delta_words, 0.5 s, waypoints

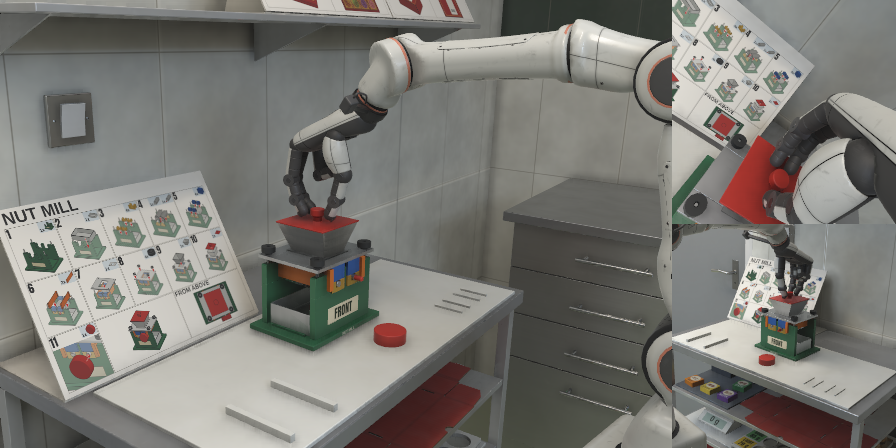R -27 297 1170, -2 100 4, -81 -4 59, 31, tips 22 40 176, 34 91 177, 9 93 178, -14 59 83, -31 58 75. Base. Camera 530, 0 27 96, 100 -2 0

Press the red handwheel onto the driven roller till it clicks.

R right 1 up 25 tipaway 0 open 3t500498500i500501500m500501500r500499508l501499506 B500500500
